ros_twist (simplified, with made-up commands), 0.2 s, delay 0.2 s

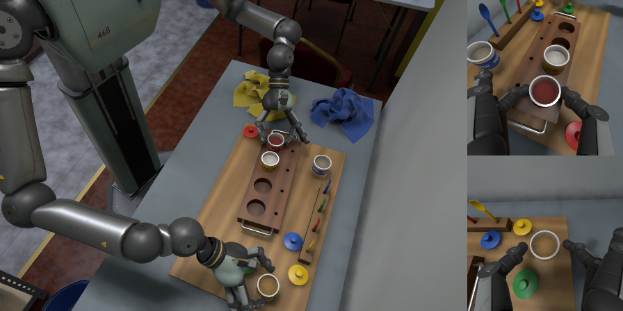R 710 -217 895, 71 24 -66, 31 -95 0, 57, tips 0 -38 145, 23 103 129, 0 37 146, -23 103 129. L 509 150 896, 40 -61 -69, -83 -56 1, 48, tips 0 33 145, 23 -88 141, 0 -32 147, -23 -88 141. Base. Camera 751 -401 1664, -33 46 -83, 81 59 1

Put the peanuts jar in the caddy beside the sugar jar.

right_twist: {linear: {x: 0.002, y: 0.001, z: 0.000}, angular: {x: 0.00, y: 0.00, z: 0.00}}
right_gripper: {position: 0.045}
right_thumb: {thumb_x: 0.000, thumb_y: 0.014, thumb_z: 0.000}
right_index: {index_x: 0.000, index_y: 0.000, index_z: 0.000}
right_middle: {middle_x: 0.000, middle_y: 0.001, middle_z: 0.005}
right_ring: {ring_x: 0.000, ring_y: 0.000, ring_z: 0.000}
left_twist: {linear: {x: 0.000, y: 0.000, z: 0.000}, angular: {x: 0.00, y: 0.00, z: 0.00}}
left_gripper: {position: 0.056}
left_thumb: {thumb_x: 0.000, thumb_y: 0.007, thumb_z: 0.000}
left_index: {index_x: 0.000, index_y: 0.000, index_z: 0.000}
left_middle: {middle_x: 0.000, middle_y: -0.005, middle_z: 0.000}
left_ring: {ring_x: 0.000, ring_y: 0.000, ring_z: 0.000}
cmd_vel: {linear: {x: 0.000, y: 0.000}, angular: {z: 0.00}}
